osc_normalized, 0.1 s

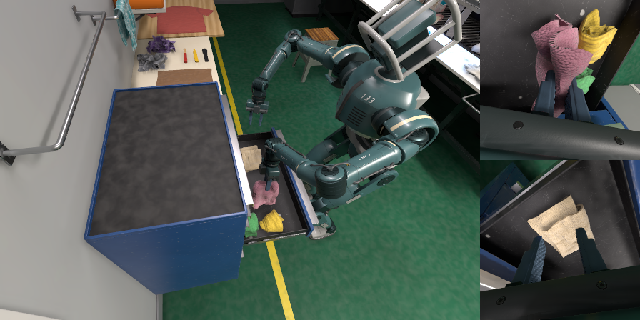R 414 -269 741, 9 25 -96, -94 35 0, 40. L 449 117 723, 10 31 -95, 0 95 31, 13. Base. Camera 712 651 1639, -15 -60 -79, -98 19 4

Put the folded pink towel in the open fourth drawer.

[0.000, 0.000, 0.000, 0.000, 0.000, 0.000, 0.27, 0.001, -0.031, -0.032, 0.029, 0.002, -0.001, 0.82, 0.000, 0.000, 0.000]
